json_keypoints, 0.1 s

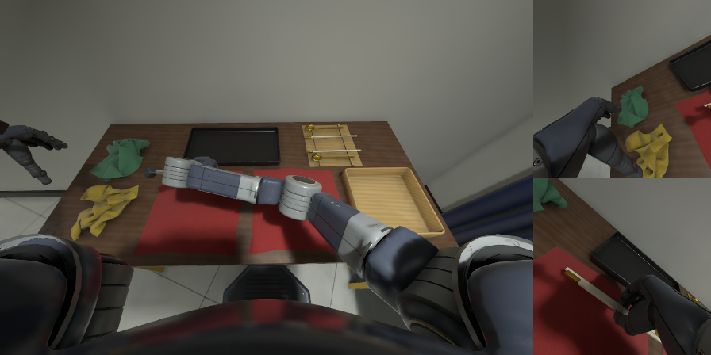R 460 234 56, -1 0 -100, 100 2 -1, 9, tips 16 38 123, 21 61 125, 4 62 125, -12 62 122, -27 59 109. L 382 551 262, 0 0 -100, -96 -30 0, 96, tips 15 12 123, 21 -106 124, 4 -106 125, -13 -107 122, -28 -104 102. Base. Head 0 57. Camera 103 4 624, 54 0 -84, 0 -100 0
{"right": {"points": [461.0, 234.8, 176.4, 446.1, 234.0, 56.5, 474.7, 234.6, 56.3], "thumb": [15.6, 38.0, 123.2], "index": [20.6, 61.4, 124.9], "middle": [4.0, 61.8, 125.2], "ring": [-12.2, 61.7, 122.2], "little": [-27.2, 58.6, 109.0]}, "left": {"points": [382.7, 550.8, 382.0, 326.8, 533.4, 262.3, 437.6, 567.8, 261.8], "thumb": [15.1, 12.0, 123.1], "index": [21.1, -105.7, 124.2], "middle": [4.0, -106.2, 125.3], "ring": [-12.5, -106.9, 121.5], "little": [-28.1, -104.4, 102.2]}, "base": [0.0, 0.0, 0.000], "head": [0.002, 0.999]}

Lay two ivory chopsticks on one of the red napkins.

{"right": {"points": [454.7, 259.4, 164.5, 444.4, 259.4, 44.5, 464.4, 259.8, 44.5], "thumb": [15.9, 50.0, 119.3], "index": [20.3, 52.4, 121.9], "middle": [4.3, 59.0, 124.3], "ring": [-12.3, 60.2, 120.9], "little": [-27.0, 58.5, 109.0]}, "left": {"points": [382.6, 550.7, 382.1, 326.8, 533.3, 262.4, 437.6, 567.6, 261.9]}, "base": [-0.1, -0.1, 0.000]}
